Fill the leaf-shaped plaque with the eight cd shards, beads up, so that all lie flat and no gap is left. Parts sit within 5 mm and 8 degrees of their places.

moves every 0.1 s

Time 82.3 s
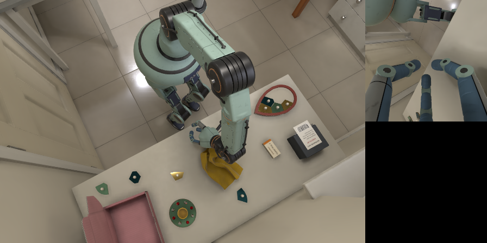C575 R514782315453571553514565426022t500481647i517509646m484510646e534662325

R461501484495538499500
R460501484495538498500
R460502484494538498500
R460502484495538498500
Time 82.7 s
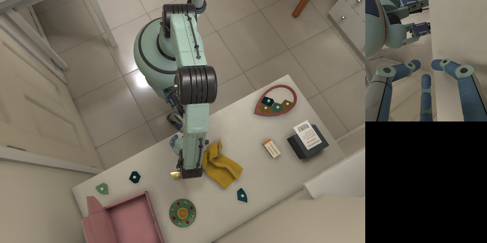C575 R498783308491576564470559425022t500481647i517509646m484510646e511663318

R460501484495538498500
R459501484495538497500
R458502483495539497500
R458502483496538496500
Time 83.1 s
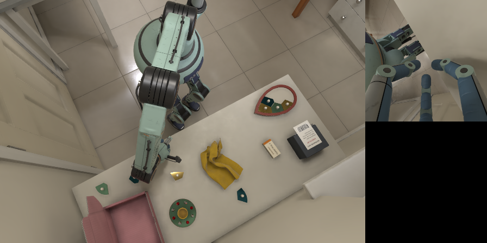C575 R481784300530580553435557450022t500481647i517509646m484510646e486665317

R457502481495538495500
R455502481495538494500
R455502480495538493500
R455503478495538492500
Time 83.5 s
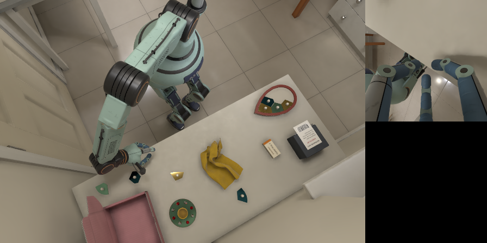C575 R463785290560577521423563489022t500481647i517509646m484510646e463670321

R454503477494538491500
R454503475493537490500
R456503475493535490500
R464503477493530490500
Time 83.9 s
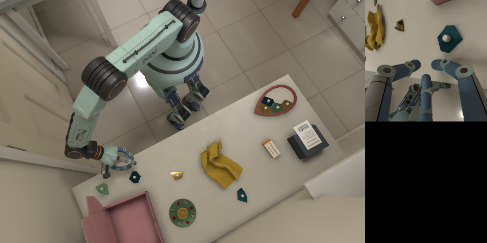C575 R443786278571567478436574522022t500481647i517509646m484510646e445677329

R474502481494523492500
R484501488496514496500
R492501493498506498500
R498501497499502499500
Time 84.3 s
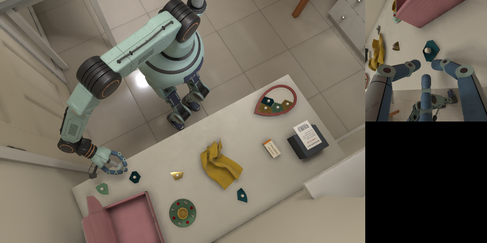C575 R437786272570561462446579529022t500481647i517509646m484510646e439682332

hold
hold
hold
R507501495
R513503489
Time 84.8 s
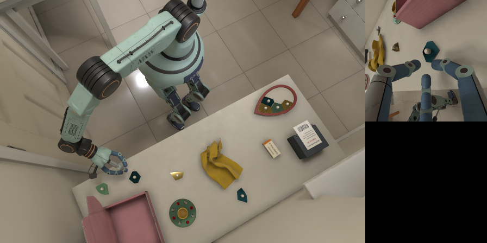C575 R437786272569561462446579529022t500481647i517509646m484510646e439682331

R522507483500499501500
R527511479
R522512483
R513512490
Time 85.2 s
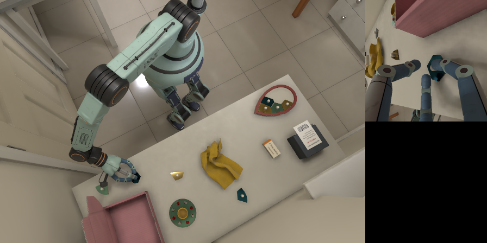C575 R447790264569562463445579529022t500481647i517509646m484510646e445685326

R505509495500500500500
R501506498
hold
hold
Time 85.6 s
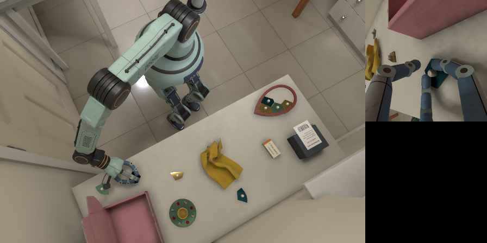C575 R449793263569562463445579529022t500481647i517509646m484510646e445687325

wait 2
R499500501
R499501502
R499501502
hold
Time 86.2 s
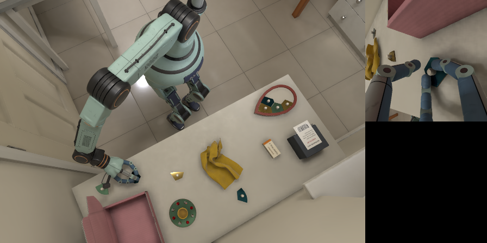C575 R448793263569562463445579529022t500481647i517509646m484510646e445687325

hold
hold
Ri494497498m506497498
hold
Rm505497498
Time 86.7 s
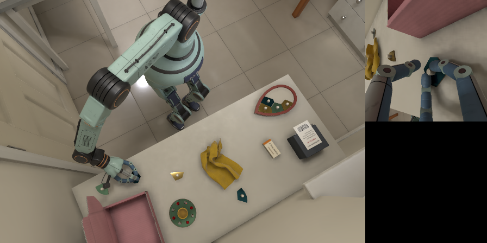C575 R448793263569562463445579529018t500481647i514508645m487508645e445687325

Ri495497498m505497498
Ri494498498m505497498
hold
Ri495500499
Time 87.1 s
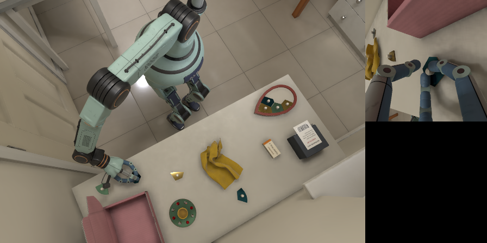C575 R448793263569562463445579529015t500481647i512506645m487506645e445687325

Rm505500499
hold
hold
R500493500
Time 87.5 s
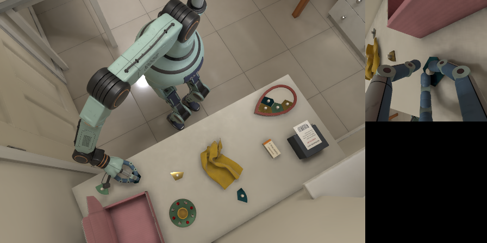C575 R448793263569562463445579529016t500481647i513506646m487506646e445687325

R500486500
R500480500
R500479500
R500487500
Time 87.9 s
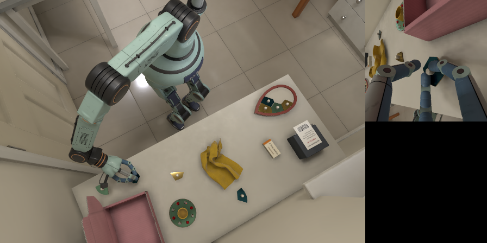C575 R448785263569562463445578529016t500481647i513506646m487506646e446681326

R500496500
R500500500
hold
R501500501500499500500
R504500504500497500500
R508499508500492502500
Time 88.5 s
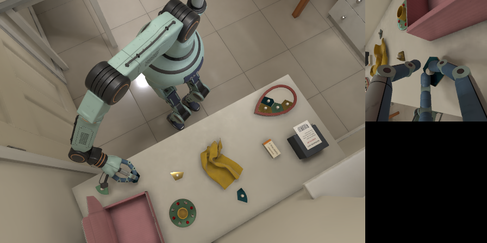C575 R449784264570562464445579528016t500481647i513506646m487506646e446680327

R519499516500482504500
R531499524500473506500
R540498529500467506500
R547497532501463505500
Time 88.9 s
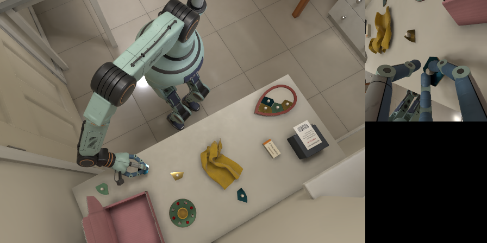C575 R461784275573567490433574505016t500481647i513506646m487506646e453676324

R550497532502461504500
R551497531503460504500
R552496530503460503500
R553496529503460501500
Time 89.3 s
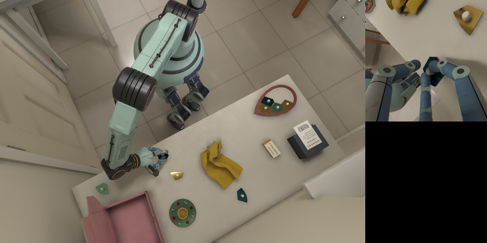C575 R483783290562571533437570467016t500481647i513506646m487506646e471671318

R553497528504460501500
R553497527504461501500
R553496526503461500500
R553496525503461500500
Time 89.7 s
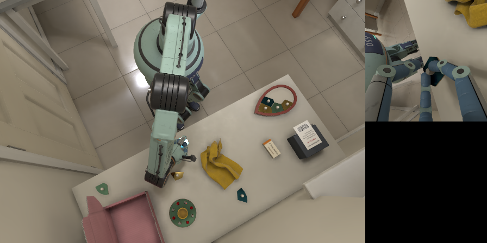C575 R505781303532569565465572440016t500481647i513506646m487506646e496668314

R551497525503461500500
R551497525503461500500
R551497525502462500500
R551497524501462500500
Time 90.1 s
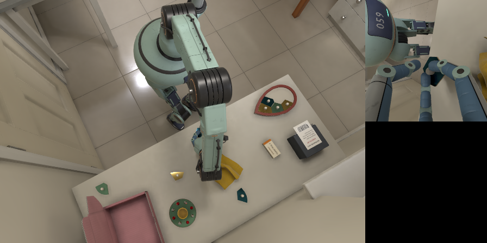C575 R525780315489567574503574433016t500481647i513506646m487506646e524667319

R550497524501462499500
R550497524501462499500
R549497524500462499500
R549497524500462499500
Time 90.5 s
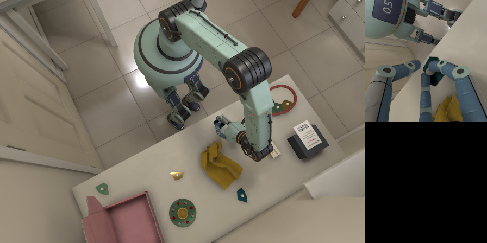C575 R546778325451567556541574447016t500481647i513506646m487506646e549666332

R549497525500462498500
R549497525499462498500
R549497524499462498500
R549498524499462498500
